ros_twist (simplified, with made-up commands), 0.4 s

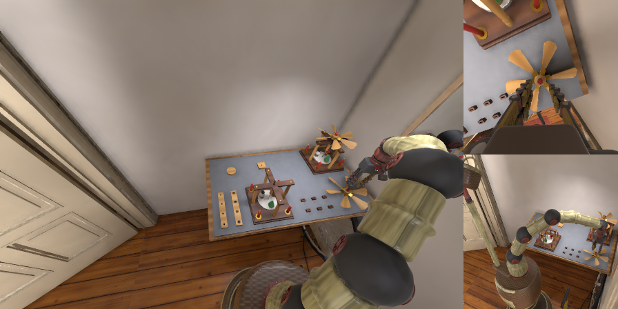R 537 -472 107, -1 1 -100, -18 -98 0, 39. Base. Camera 58 186 826, 69 2 -72, 2 -100 0

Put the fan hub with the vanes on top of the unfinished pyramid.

twist: {linear: {x: 0.001, y: -0.003, z: -0.021}, angular: {x: -0.01, y: -0.01, z: 0.00}}
gripper: {position: 0.039}
cmd_vel: {linear: {x: 0.000, y: 0.000}, angular: {z: 0.000}}
